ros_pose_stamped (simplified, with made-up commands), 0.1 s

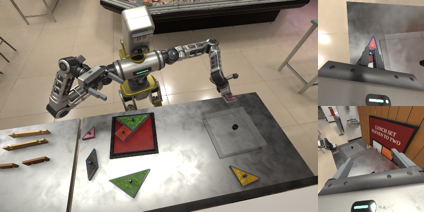R 341 -193 1307, 72 64 -26, 69 -69 20, 110. L 389 504 979, 32 56 -77, 87 -49 1, 13. Base. Camera 812 -177 1782, -54 22 -81, 39 92 -1
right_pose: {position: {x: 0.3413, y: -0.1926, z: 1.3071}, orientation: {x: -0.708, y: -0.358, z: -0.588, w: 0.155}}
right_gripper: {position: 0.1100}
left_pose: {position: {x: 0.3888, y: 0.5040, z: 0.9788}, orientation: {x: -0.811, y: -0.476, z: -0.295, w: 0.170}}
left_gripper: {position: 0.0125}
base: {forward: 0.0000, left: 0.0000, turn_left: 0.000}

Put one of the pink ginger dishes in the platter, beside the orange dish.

right_pose: {position: {x: 0.3414, y: -0.1927, z: 1.3070}, orientation: {x: -0.708, y: -0.359, z: -0.588, w: 0.155}}
left_pose: {position: {x: 0.4051, y: 0.4638, z: 0.9938}, orientation: {x: -0.842, y: -0.418, z: -0.306, w: 0.149}}
left_gripper: {position: 0.0003}
base: {forward: -0.0002, left: 0.0000, turn_left: 0.000}
